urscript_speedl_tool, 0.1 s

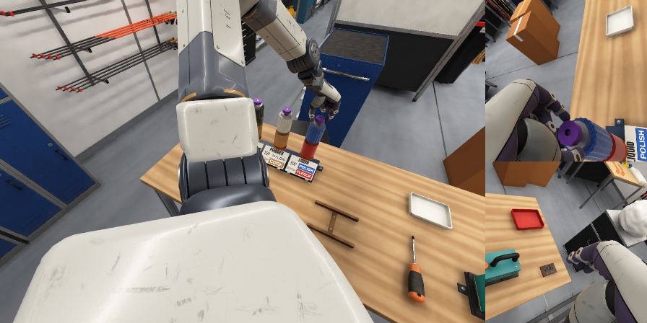R 576 193 -100, 0 100 0, 98 0 19, 96, tips 15 -12 123, 21 106 124, 4 106 125, -13 107 122, -28 104 102. L 268 409 548, 0 100 0, -100 0 -4, 22, tips 15 -21 124, 15 -73 126, 6 -43 74, -9 -41 66, -21 -39 59. Base. Head 79 49. Camera 648, 0 76 65, 100 0 0

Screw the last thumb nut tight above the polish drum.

speedl(in_tool([0.000, 0.000, 0.000, 0.00, 0.00, 0.00]), a=5) # right
rq_move(0) # right
set_thumb([0.000, 0.000, 0.000]) # right
set_index([0.000, 0.000, 0.000]) # right
set_middle([0.000, 0.000, 0.000]) # right
set_ring([0.000, 0.000, 0.000]) # right
set_little([0.000, 0.000, 0.000]) # right
speedl(in_tool([-0.004, 0.003, 0.000, 0.00, 0.00, -1.77]), a=5) # left
rq_move(195) # left
set_thumb([0.000, 0.000, 0.000]) # left
set_index([0.000, 0.000, 0.000]) # left
set_middle([0.000, 0.000, 0.000]) # left
set_ring([0.000, 0.000, 0.000]) # left
set_little([0.000, 0.000, 0.000]) # left
set_base([0.000, 0.000, 0.00])
set_head([0.00, 0.00])
